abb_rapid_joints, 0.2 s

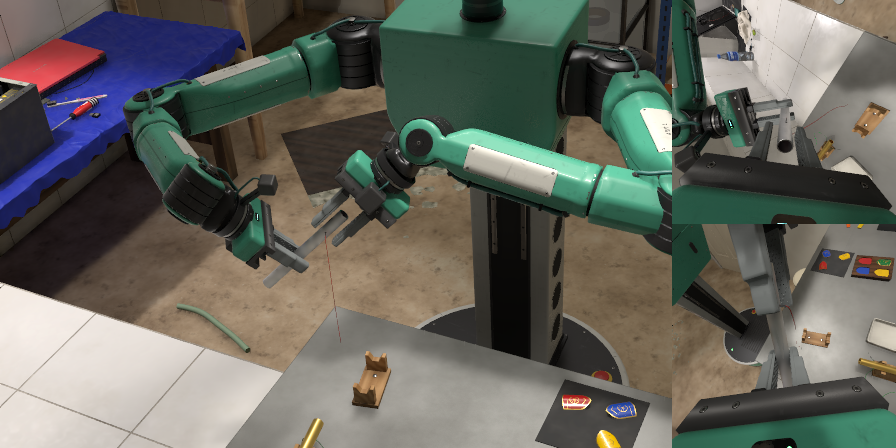R joints 88 40 -79 90 -52 90 -69, 564 -123 227, -40 52 -76, 83 55 -7, 17. L joints 93 29 -79 117 -109 57 -70, 541 -73 282, 40 -65 -64, -9 67 -74, 33. Torso joints 566. Camera 1620 599 1210, -69 -42 -59, -45 89 -11
T_ROB_R: MoveAbsJ [88.4,40.1,-78.5,89.5,-51.7,90.5,-68.8], vmax, fine, tool0;
T_ROB_R: g_MoveTo 17.1;
T_ROB_L: MoveAbsJ [93.3,29.0,-78.7,117.1,-108.9,57.5,-69.8], vmax, fine, tool0;
T_ROB_L: g_MoveTo 32.9;
Set_torso [566.0];

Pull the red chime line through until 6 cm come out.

T_ROB_R: g_MoveTo 0.0;
T_ROB_L: MoveAbsJ [93.0,28.0,-78.8,118.4,-109.7,58.1,-67.7], vmax, fine, tool0;
